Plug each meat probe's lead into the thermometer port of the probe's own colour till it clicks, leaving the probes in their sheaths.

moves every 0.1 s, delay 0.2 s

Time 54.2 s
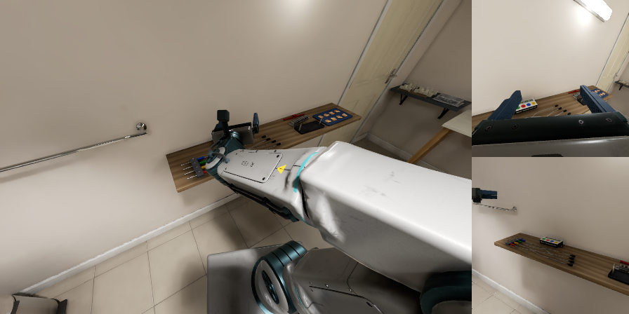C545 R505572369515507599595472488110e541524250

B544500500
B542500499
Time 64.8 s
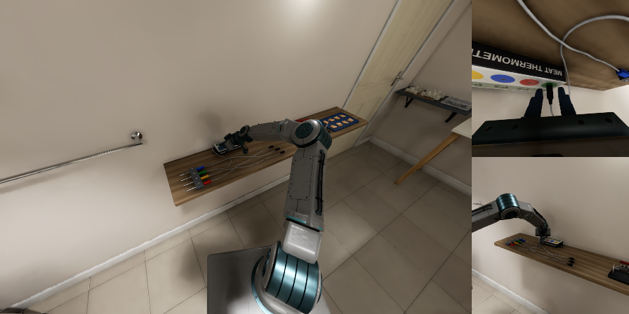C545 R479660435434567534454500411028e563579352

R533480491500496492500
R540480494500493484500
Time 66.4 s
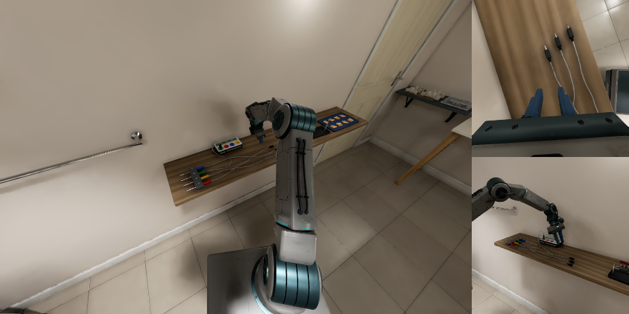C545 R542651439530593522526514405028e541562347

R524521510500491480500
R517519508501494488500
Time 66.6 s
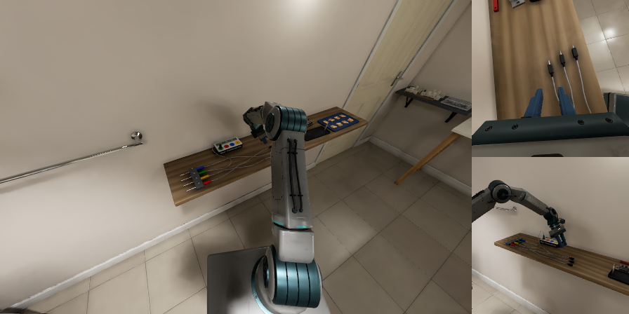C545 R549655442546585526538508408028e537565349

R511516505501497494500
R506509502
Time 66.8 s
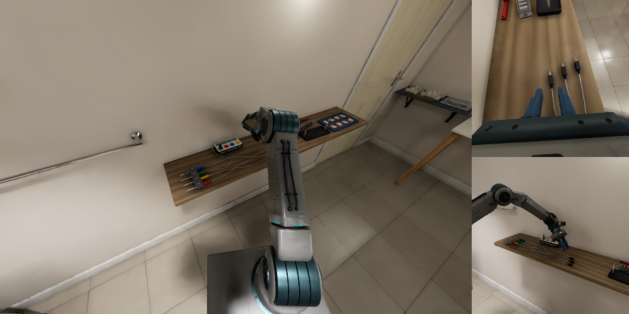C545 R554659444556577529544502410028e534569352

hold
R500500500
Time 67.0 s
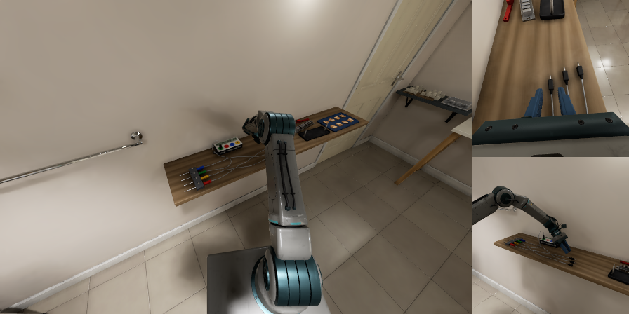C545 R556662445559574531547500412028e533572353

hold
R501501501
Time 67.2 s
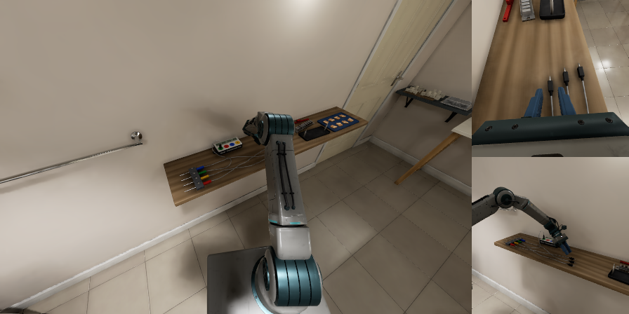C545 R557663445559574531547500412028e533572353

R506506503
R511511506
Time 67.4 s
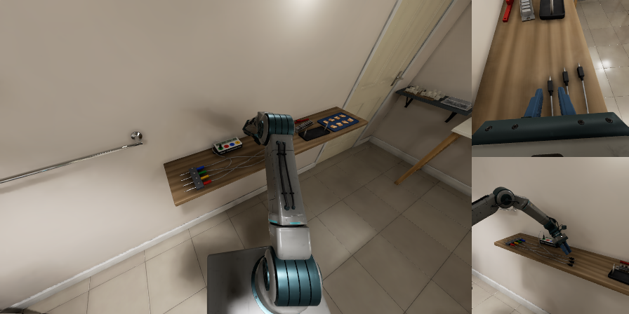C545 R557663445559574532547500412028e533572354

R512515506
R509515505
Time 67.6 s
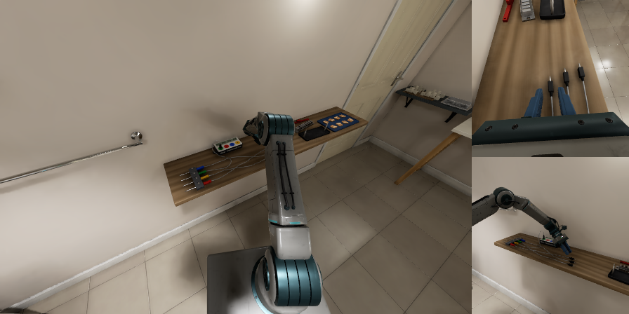C545 R558664446559574532547500412028e533573354

R506513502
R503509501500500500472
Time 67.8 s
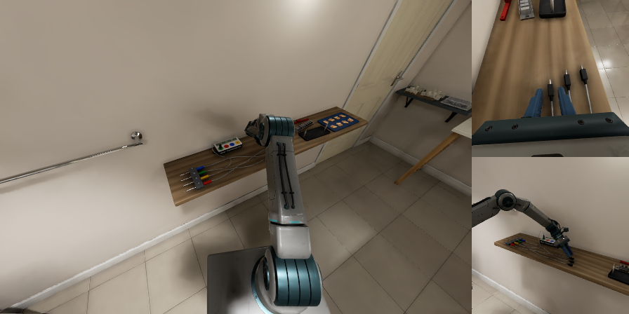C545 R560667447559574531547500412028e534576355

hold
hold
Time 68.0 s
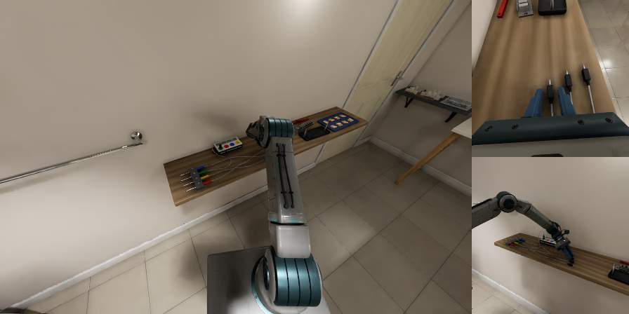C545 R562670448559574531547500412028e535578356

hold
hold
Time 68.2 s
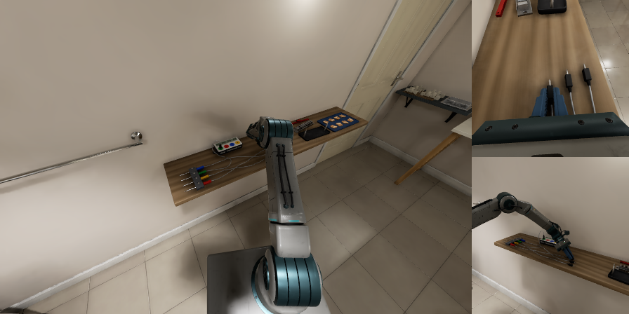C545 R562671448559574531547500412011e535579357

hold
R499492500500501501500
R496482499500502503500
R490472498500504510500
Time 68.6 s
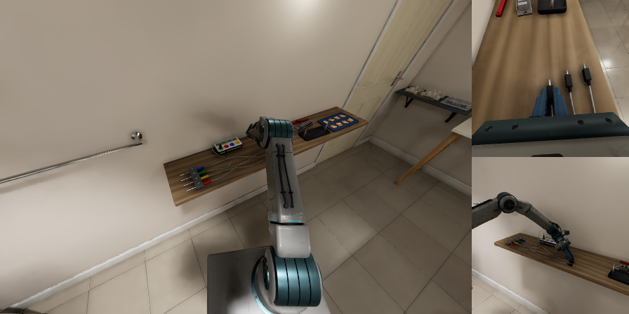C545 R562671448559574531547500412011e535579357

R483469496500508518500
R476471495500511525500
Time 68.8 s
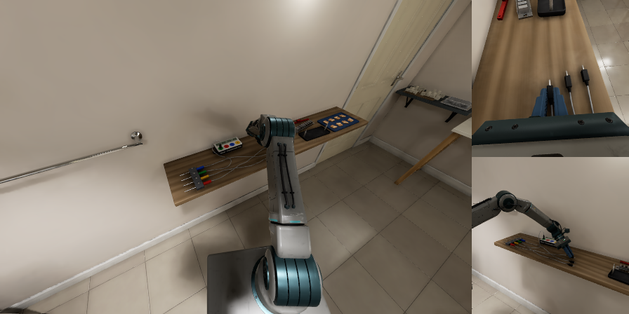C545 R561666447558576530545501411011e535577356

R469475493499513528500
R462478493499513529500
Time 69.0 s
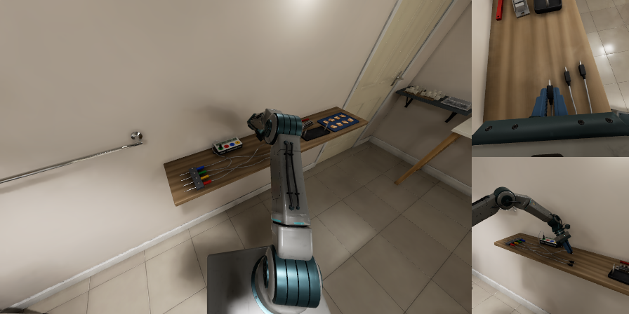C545 R557660447548584527538508408011e539572354

R456482493499513530500
R451485493500513530500
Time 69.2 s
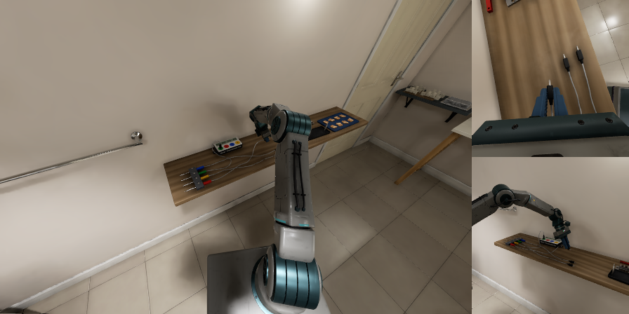C545 R549655445532592523527514405011e543569351

R448487493500514530500
R446491493500514530500
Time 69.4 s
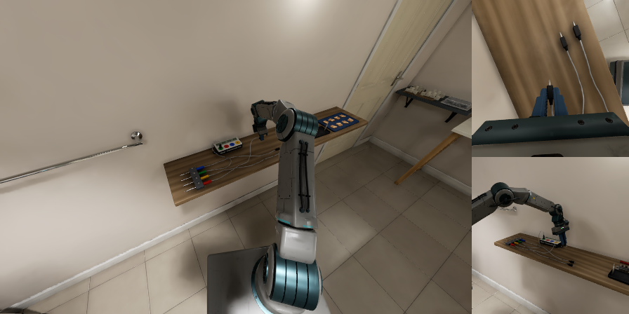C545 R540651444514597520514519403011e547567350

R445494493499514530500
R445497494499513530500e520503497
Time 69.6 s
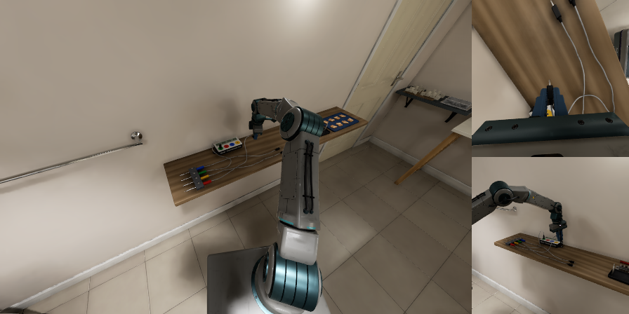C545 R529648443495598520500520402011e549566349

R446499495500513530500e523507498
R450503496500514531500e524511500
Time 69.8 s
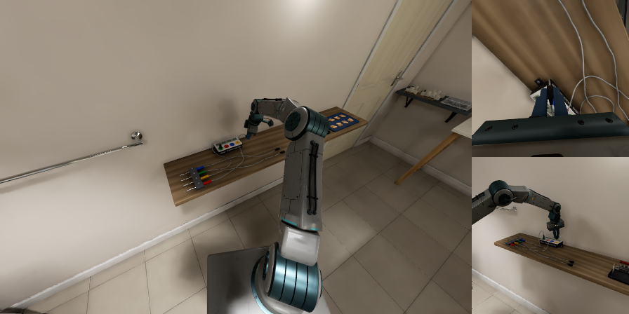C545 R518647441477595521486518403011e552565348

R453506497500513530500e525516502
R459510498500512527500
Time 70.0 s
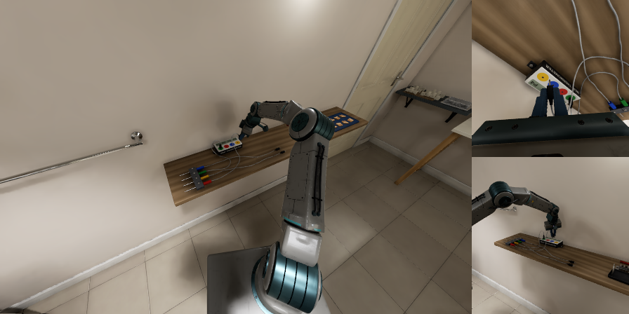C545 R506647440459588525473514405011e557566347

R465514499500510522500
R475517500500507514500
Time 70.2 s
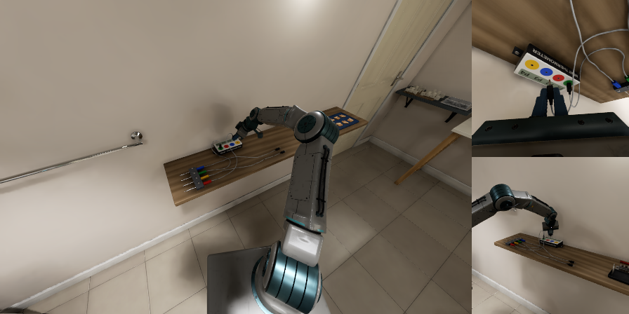C545 R497649440444578529462507408011e561570348

R485516500500503506500
R493510500
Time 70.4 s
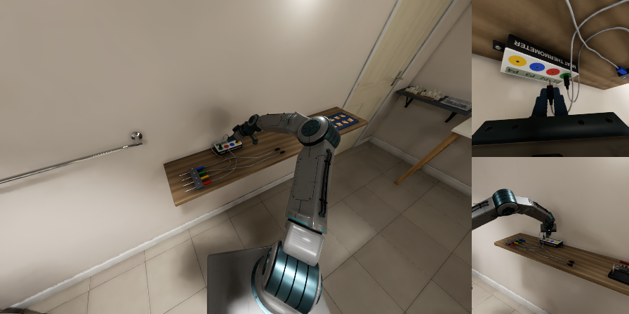C545 R490652440436569533455501410011e565574349

hold
R500501500500500500500
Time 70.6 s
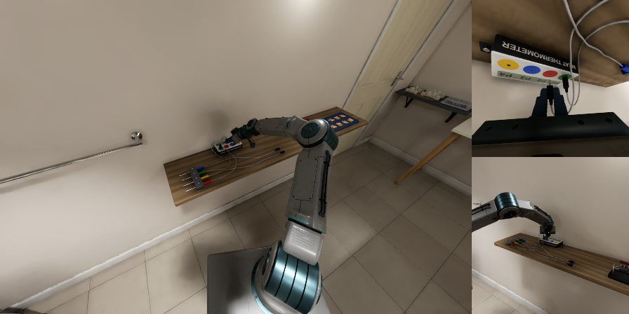C545 R488655440435568534454500411011e567578350

hold
hold
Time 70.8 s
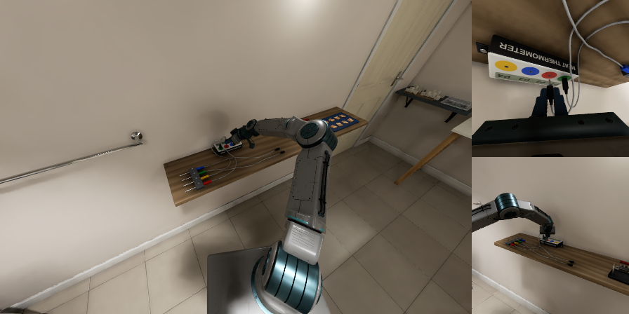C545 R488655440434567534454500411011e566579351

R500502500
R500504500
R500505500
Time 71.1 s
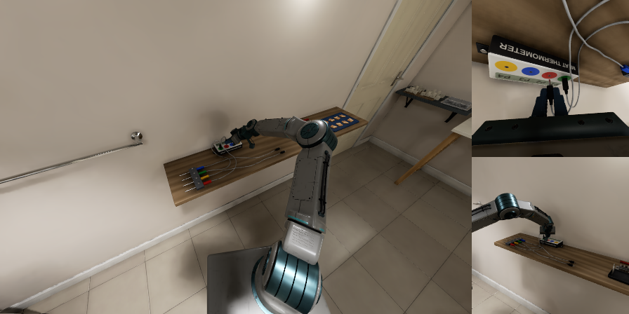C545 R488655440434567534454500411011e566579351

R500504500
R500505499
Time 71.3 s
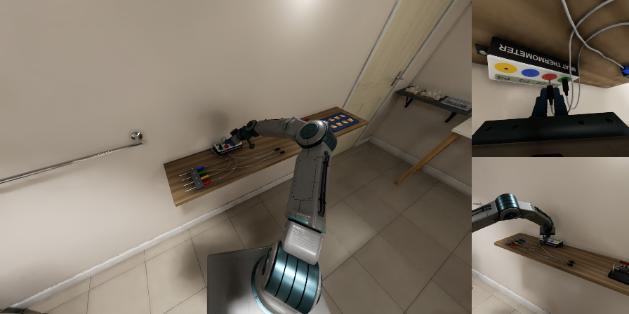C545 R488656440434567534454500411011e566579351

R500506500
R500507500
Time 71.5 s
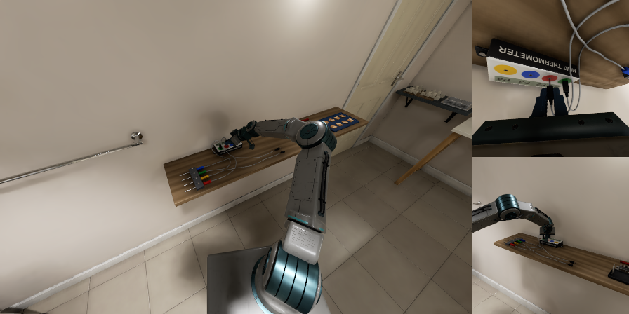C545 R488657440434567534454500411011e566580351

R500508500
R500510500
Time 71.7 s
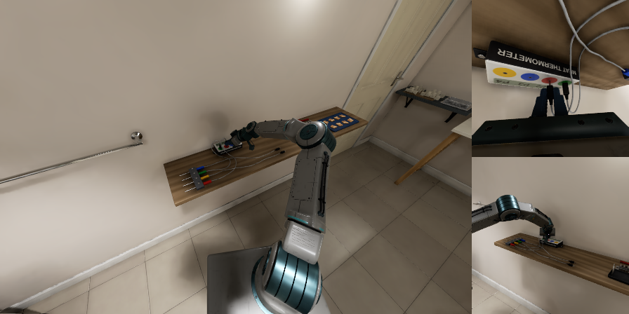C545 R488658440434567534454500411011e567581352

R500512500
R500513500
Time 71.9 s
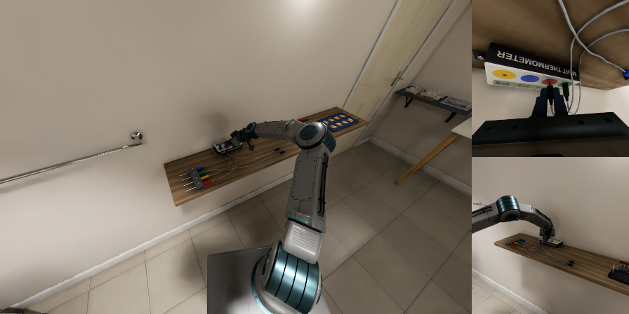C545 R487659440434567534454500411011e567581352

R500516500
hold
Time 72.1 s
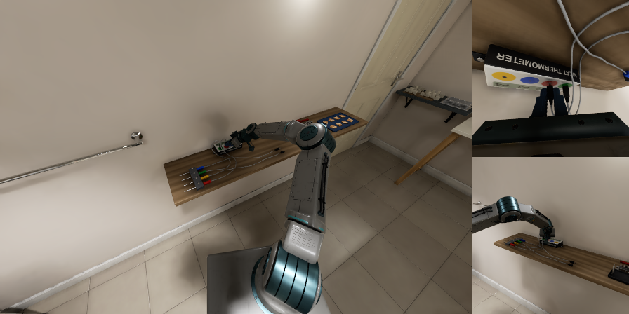C545 R487660440434566535454501411011e567582353

R500512500
hold
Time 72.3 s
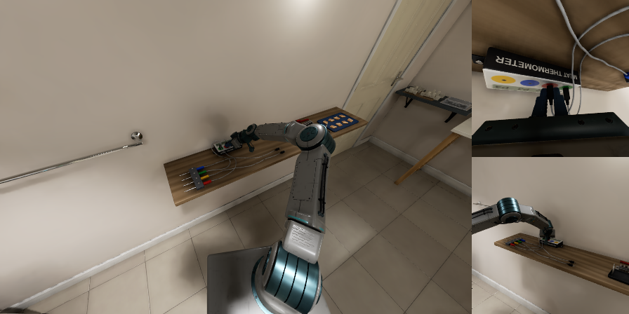C545 R487661440433566535454500411011e567584353

hold
R500507500
R500503500
R500500500
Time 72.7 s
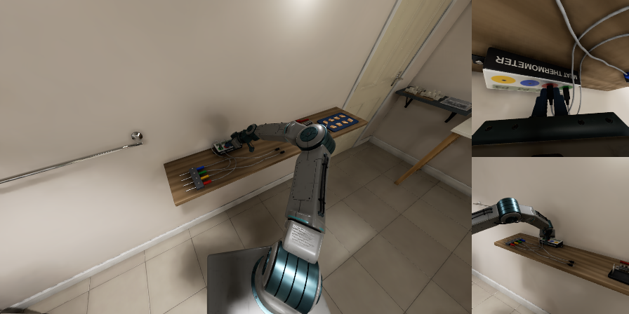C545 R487661440433566535454500411011e568584353

R500497500
hold
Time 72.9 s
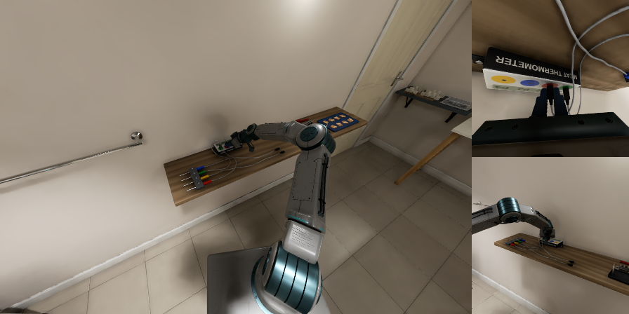C545 R488661440434567534454500411011e568583352

hold
R500498500
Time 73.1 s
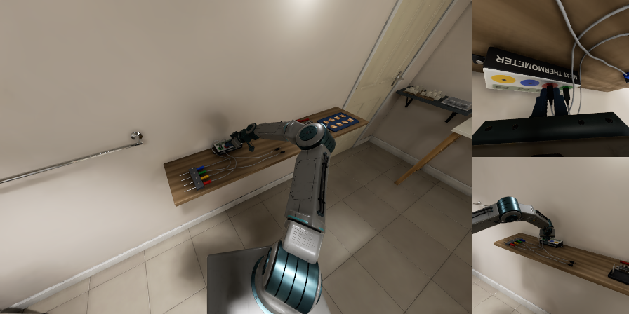C545 R488661440434567534454500411011e567582352

R500500500500500500517
hold
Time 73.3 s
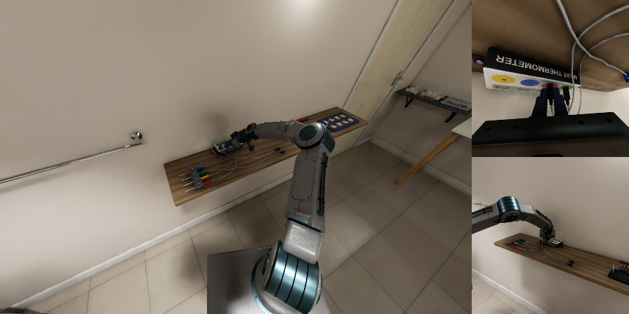C545 R488661440435568534454500411011e567582352

hold
hold
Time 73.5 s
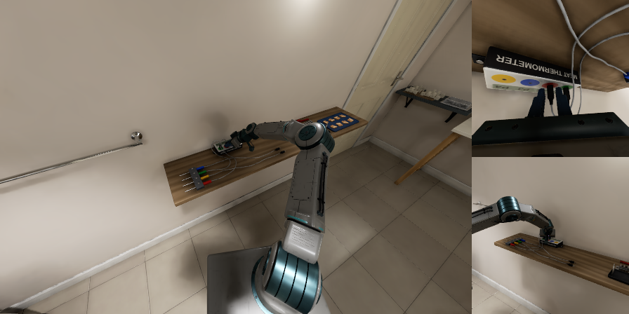C545 R487661440435568534454500411028e566582352

R502499499
R507494496
R516487493
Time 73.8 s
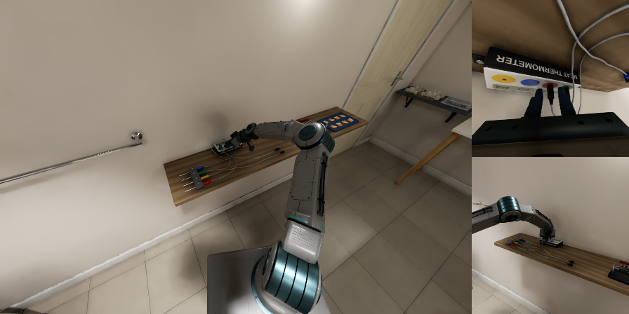C545 R488661440435568534454500411028e566582352

R529480490500498495500
R539477489500494488500
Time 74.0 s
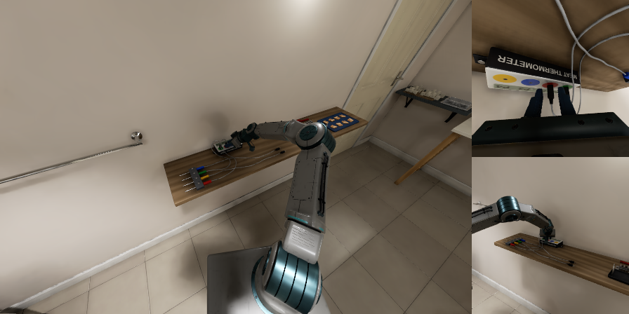C545 R489660439435568534454500411028e568581351

R544479490500490480500
R546484492500488473500
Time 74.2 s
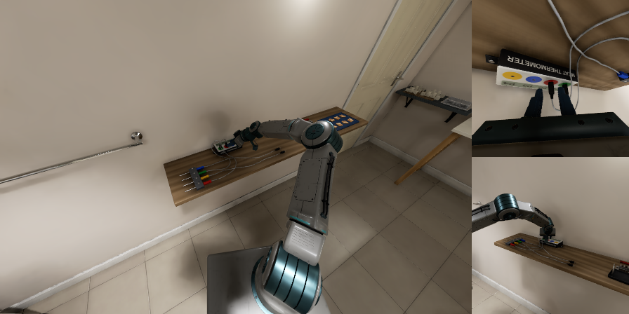C545 R494656437436569533455501411028e570577348

R547488495500486470500
R548491497500486469500
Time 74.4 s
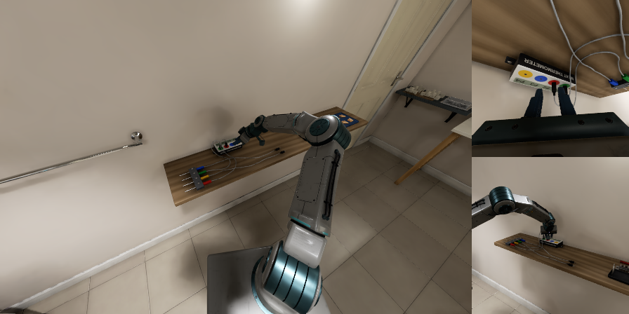C545 R503651435444577529462507408028e569570345

R550497499500486469500
R549500501500486468500
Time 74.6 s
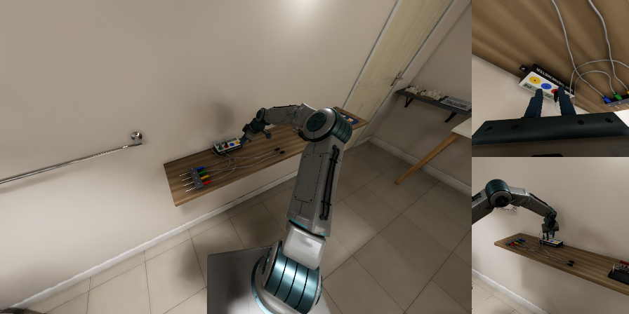C545 R513648434458588525473514405028e564563343

R548503502500486468500
R547506503500486468500
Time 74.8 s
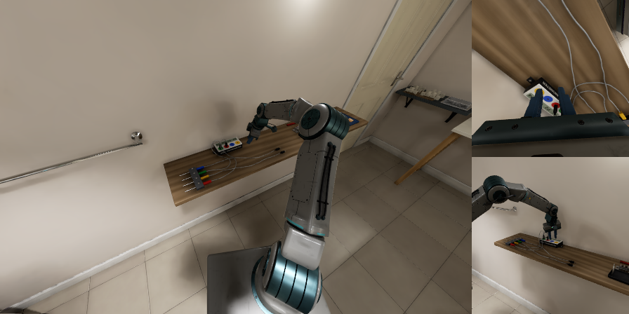C545 R524647433476595521486519403028e560560342

R546510504500486469500
R543513506500486469500
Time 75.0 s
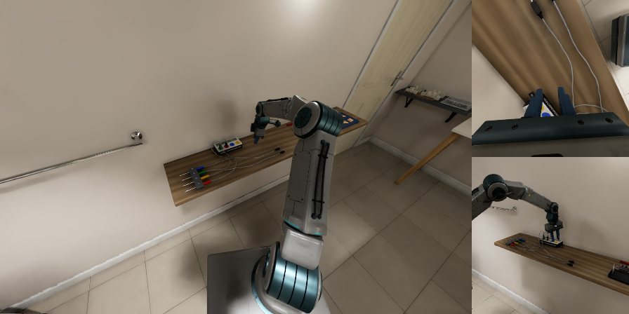C545 R534648434496598520501520402028e555559342

R539516507500486468500
R536518507500486469500
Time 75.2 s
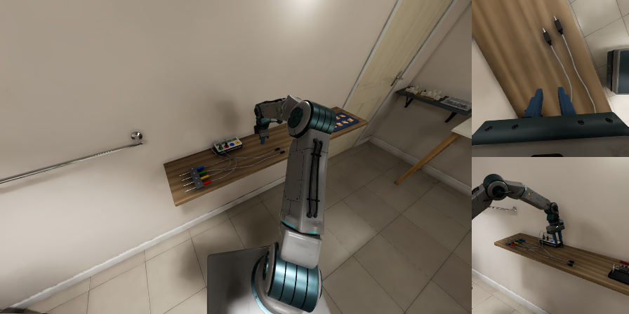C545 R544650434515597521515518403028e551559343

R532520507500487472500
R528522507500489476500
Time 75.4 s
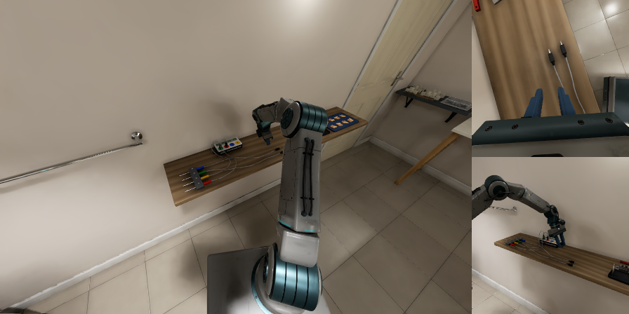C545 R552653436534591523528513405028e546560345

R520522506500493484500
R513519505500496492500e497515509
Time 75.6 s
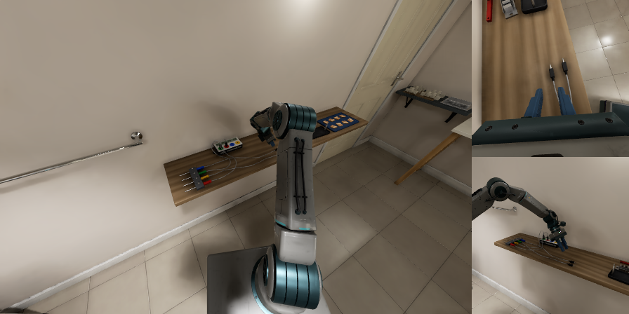C545 R559656437549583527539506408028e541562347

R507511503
hold
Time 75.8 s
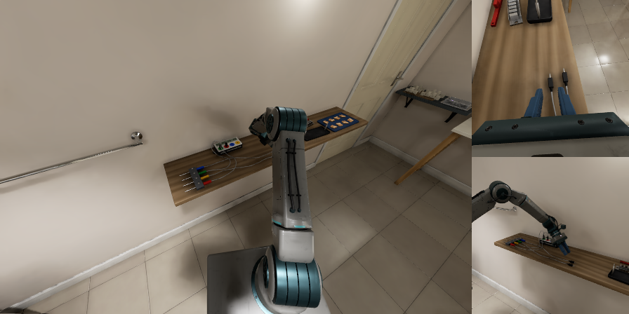C545 R564661438558576530545501411028e538565349

hold
hold
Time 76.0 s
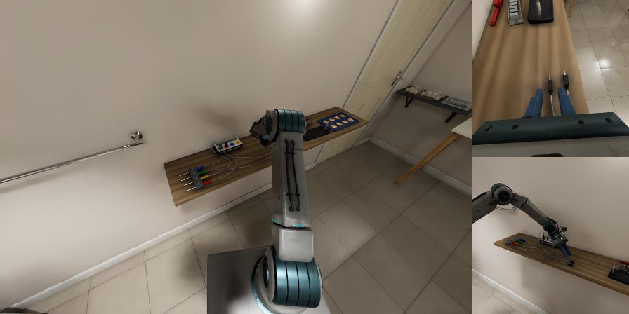C545 R566663439559575530546500411028e538567351

hold
hold
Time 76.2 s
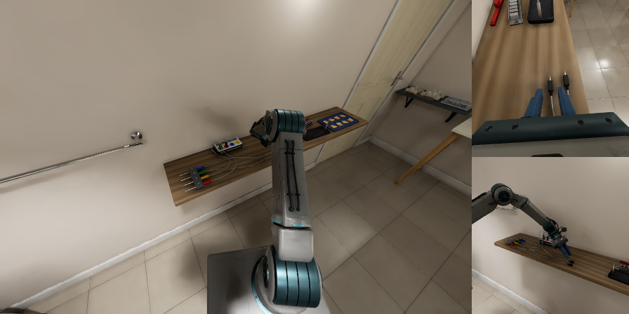C545 R566663439559575530546500411028e539567351

R506506503
R512512506
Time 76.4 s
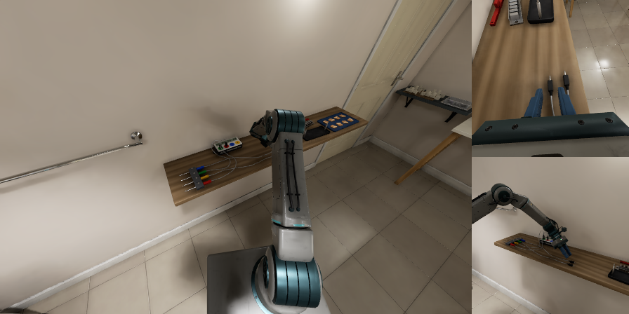C545 R566663439559575530546500411028e538567351

R513515507
R509514505501499500500
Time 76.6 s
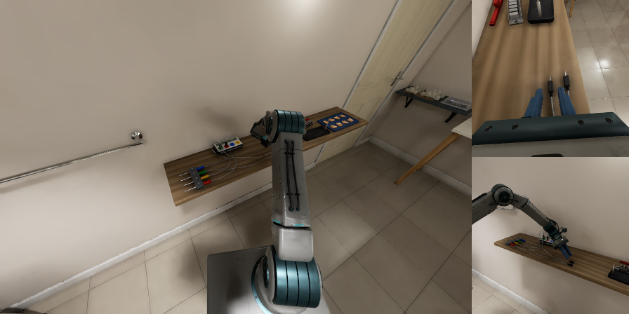C545 R567665440559575530546500411028e539568351

R505512502
R503509501500500499472
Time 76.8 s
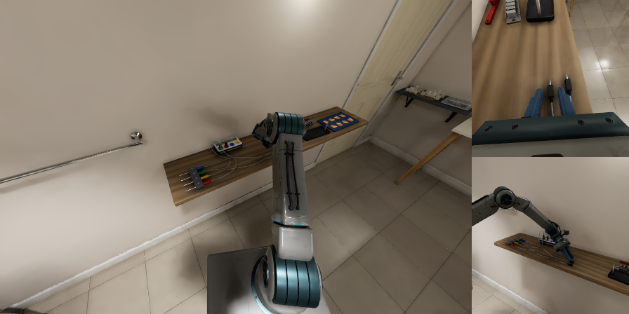C545 R570668441559575530546500411028e540571353

R501505501
R500502501500500500500
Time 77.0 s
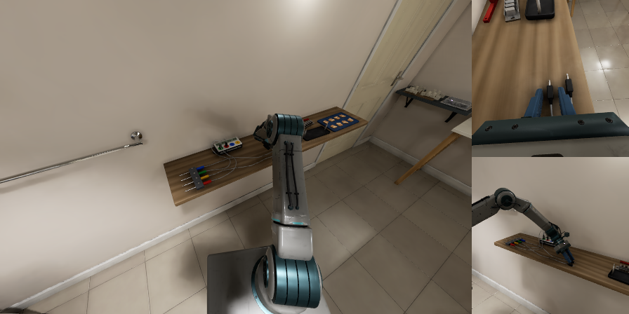C545 R571670442559574531547500411028e540573354

R500502500
hold
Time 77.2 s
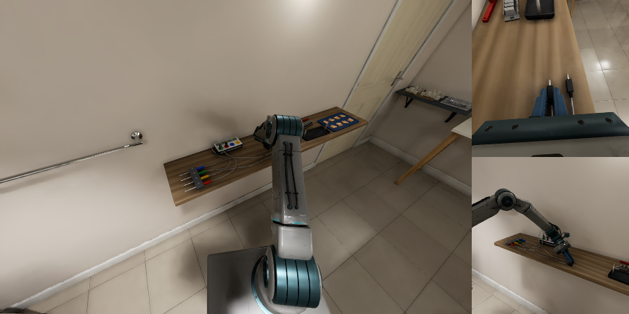C545 R571671442560574531546500411011e540574354

hold
R498493500500500501500
R496483500500501503500
R490472500500505510500
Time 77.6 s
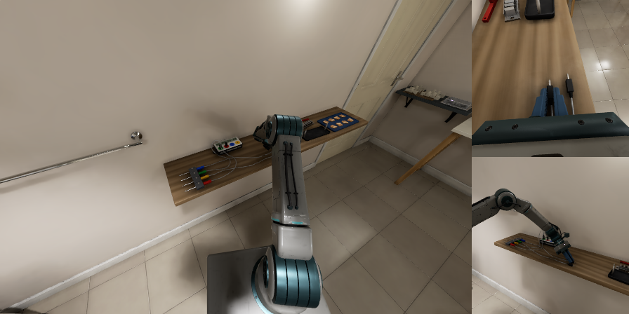C545 R571671442560574531546500411011e540574354

R483469499500508518500
R475471499500511525500
